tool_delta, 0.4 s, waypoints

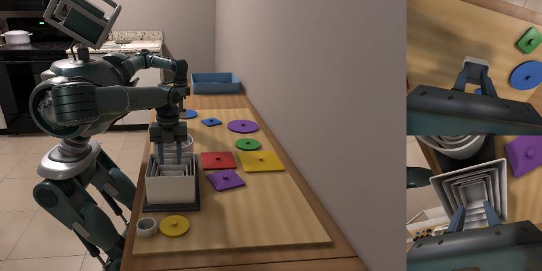R -105 474 849, 1 100 0, 100 -1 5, 42. L -108 505 1381, 0 100 0, -8 0 100, 28. Base. Camera 625, 0 42 91, 100 0 0

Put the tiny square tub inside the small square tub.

R421476470501500476469 L498409450500500501502 B499500500
